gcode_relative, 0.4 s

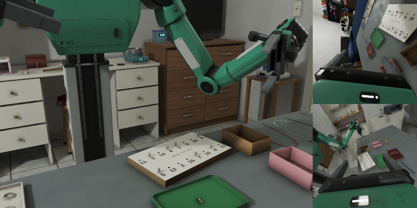R 560 -143 1150, -7 93 -36, 99 2 -15, 110. L 524 362 1017, 45 -81 -39, -24 31 -92, 110. Camera 1067 -160 1151, -88 36 -30, 38 93 -1

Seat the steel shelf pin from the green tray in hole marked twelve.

T1 G91 G1 X0.0 Y-0.3 Z-0.1
T2 G91 G1 X41.4 Y-89.5 Z-32.7 A20.4 B-18.0 C-27.3 S110.0
